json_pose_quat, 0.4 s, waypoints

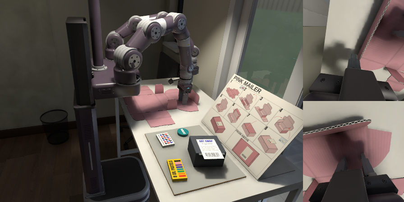R 434 -56 838, -1 0 -100, 0 -100 0, 45. L 543 84 890, 0 0 -100, -98 -18 0, 0. Base. Camera -121 -1101 1433, 28 84 -46, 95 -30 4
{"right": {"position": [0.434, -0.056, 0.838], "rotation": [0.002, 1.000, -0.001, -0.004], "gripper": 0.045}, "left": {"position": [0.543, 0.084, 0.890], "rotation": [0.001, -0.767, 0.642, 0.000], "gripper": 0.000}, "base": [0.000, 0.000, 0.000]}

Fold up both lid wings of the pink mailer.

{"right": {"position": [0.444, -0.114, 0.869], "rotation": [0.004, 1.000, 0.000, -0.001], "gripper": 0.018}, "left": {"position": [0.525, 0.140, 0.896], "rotation": [0.000, -0.923, 0.386, 0.000]}}
